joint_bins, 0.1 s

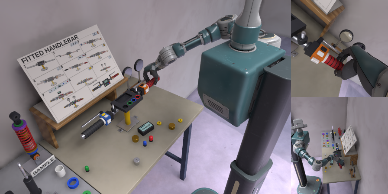R joints 81 36 -106 102 39 -56 71, 571 -49 155, 1 -5 -100, 97 25 0, 29, tips 12 23 125, 23 67 126, 6 68 126, -10 43 56, -22 42 51. Torso joints 770. Base. Camera -305 628 924, 64 -46 -62, -61 -79 -3

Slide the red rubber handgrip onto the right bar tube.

128 128 128 127 128 128 129 84 129 127 128 128 129 128 128 129 128 128 128 128 128 128 128 128 128 128 128
